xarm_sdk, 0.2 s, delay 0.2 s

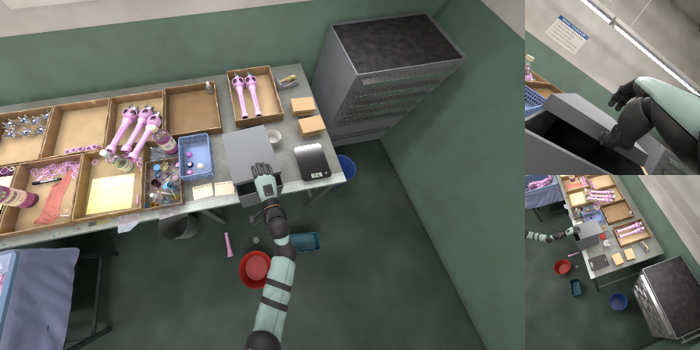R 524 23 1010, 71 20 -67, 64 19 74, 51, tips 16 14 124, 24 80 125, 5 81 125, -14 81 122, -35 81 109. Base. Camera 256 0 1698, 36 0 -93, 0 -100 0
arm.set_servo_cartesian([524.2, 23.3, 1010.1, 132.2, 0.3, 106.1])
arm.set_gripper_position(453)
arm.move_thumb(15.6, 14.3, 124.4)
arm.move_index(23.5, 80.3, 125.4)
arm.move_middle(5.0, 80.7, 125.0)
arm.move_ring(-13.8, 80.9, 121.7)
arm.move_little(-35.1, 80.7, 109.4)
base.move(0.0, 0.0, 0.0)

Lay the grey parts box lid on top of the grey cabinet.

arm.set_servo_cartesian([526.2, 24.3, 996.3, 132.2, 0.3, 106.0])
arm.set_gripper_position(484)
arm.move_thumb(14.6, 11.8, 124.4)
arm.move_index(23.6, 81.9, 125.4)
arm.move_middle(5.0, 81.7, 125.0)
arm.move_ring(-13.8, 81.9, 121.7)
arm.move_little(-35.2, 82.9, 109.4)
base.move(0.1, 0.1, 0.0)
